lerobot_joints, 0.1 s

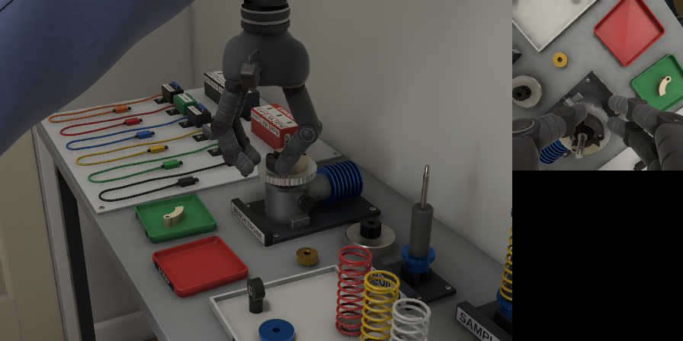R joints 127 -3 -100 106 -68 32 47, 539 256 109, 0 0 -100, -90 44 0, 25, tips 0 -25 176, 15 23 178, -15 23 178. Torso joints 454. Camera 421 -615 529, 11 89 -45, 99 -12 -1
{"j1.pos": 126.7, "j2.pos": -2.6, "j3.pos": -99.5, "j4.pos": 105.6, "j5.pos": -68.4, "j6.pos": 31.8, "j7.pos": 47.3, "grip.pos": 17, "thumb_x.pos": 0.0, "thumb_y.pos": -24.8, "thumb_z.pos": 176.2, "index_x.pos": 15.2, "index_y.pos": 22.9, "index_z.pos": 177.8, "middle_x.pos": -15.2, "middle_y.pos": 23.3, "middle_z.pos": 178.2, "t1.pos": 453.8}

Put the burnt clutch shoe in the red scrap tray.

{"j1.pos": 126.7, "j2.pos": -2.7, "j3.pos": -99.3, "j4.pos": 105.7, "j5.pos": -68.3, "j6.pos": 31.7, "j7.pos": 47.7, "grip.pos": 17, "thumb_x.pos": 0.0, "thumb_y.pos": -25.1, "thumb_z.pos": 176.3, "index_x.pos": 15.2, "index_y.pos": 23.3, "index_z.pos": 177.9, "middle_x.pos": -15.2, "middle_y.pos": 23.5, "middle_z.pos": 178.6, "t1.pos": 453.8}
